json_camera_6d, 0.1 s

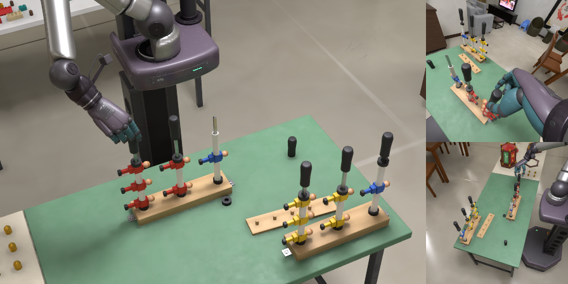R -215 -23 1721, 31 49 81, 70 46 -55, 23, tips 15 21 124, 15 72 126, 6 44 75, -10 40 66, -21 39 59. Base. Camera 1464, -4 -73 -68
{"arm": {"position": [-0.215, -0.023, 1.721], "rotation": [0.647, -0.735, 0.203, 0.698, 0.464, -0.545], "gripper": 0.023, "thumb": [0.015, 0.021, 0.124], "index": [0.015, 0.072, 0.126], "middle": [0.006, 0.044, 0.075], "ring": [-0.010, 0.040, 0.066], "little": [-0.021, 0.039, 0.059]}, "base": [0.000, 0.000, 0.000]}

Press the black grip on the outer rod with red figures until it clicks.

{"arm": {"position": [-0.216, -0.018, 1.722], "rotation": [0.648, -0.734, 0.203, 0.697, 0.465, -0.545], "gripper": 0.016, "thumb": [0.015, 0.024, 0.124], "index": [0.015, 0.067, 0.126], "middle": [0.007, 0.044, 0.075], "ring": [-0.010, 0.040, 0.067], "little": [-0.021, 0.039, 0.059]}, "base": [0.000, 0.000, 0.000]}
